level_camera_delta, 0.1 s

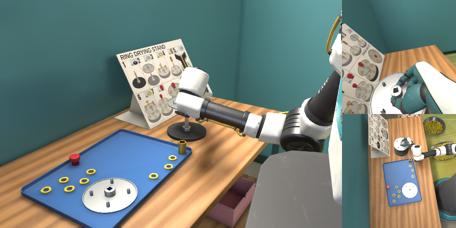R 58 369 993, -43 67 61, 81 -1 58, 11, tips 15 29 124, 15 65 125, 7 45 63, -11 42 56, -22 42 51. Base. Camera 502, 0 39 92, 100 0 0

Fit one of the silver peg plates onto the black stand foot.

R499506500500500500489t504532486i506469486m500500500r500500500l500500500 B500500500
